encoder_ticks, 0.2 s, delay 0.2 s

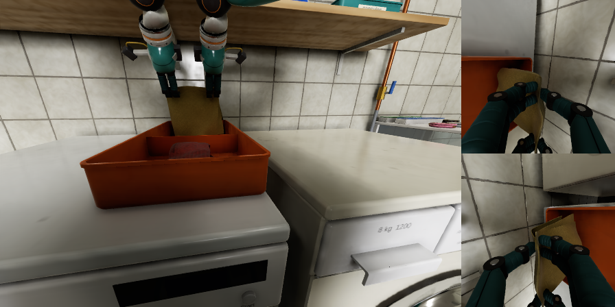R joints 124 45 -87 84 56 -68 -102, 721 -50 162, 76 -1 -64, -64 1 -76, 2, tips 0 -10 144, 12 8 145, -12 10 146. L joints 137 47 -108 87 -114 54 85, 718 69 160, 76 -1 -65, 65 2 76, 0, tips 0 10 144, 12 -8 145, -12 -8 145. Torso joints 400. Base. Head -10 18. Camera 190 -16 120, 94 -16 -31, -17 -99 0
3455,2562,1061,3008,2689,1278,885,2,0,-10,144,12,8,145,-12,10,146,3605,2584,815,3042,747,2662,3017,0,0,10,144,12,-8,145,-12,-8,145,400,0,0,2048,1935,2252

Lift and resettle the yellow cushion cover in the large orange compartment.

3458,2568,1050,3040,2572,1286,956,0,0,14,130,12,-10,136,-12,-10,135,3609,2596,807,3081,598,2673,3120,0,0,-14,130,12,11,136,-12,11,135,400,0,0,2048,1935,2252
